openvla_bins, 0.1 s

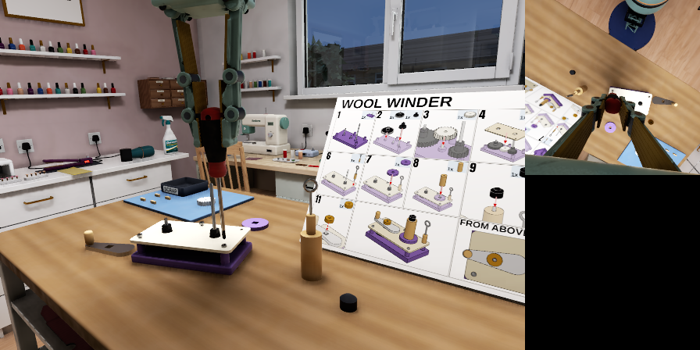R -69 -66 493, 5 97 22, -96 -2 29, 31. Base. Camera 270, -4 -97 -22

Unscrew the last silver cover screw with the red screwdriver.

128 131 129 128 128 128 0 128 128 128
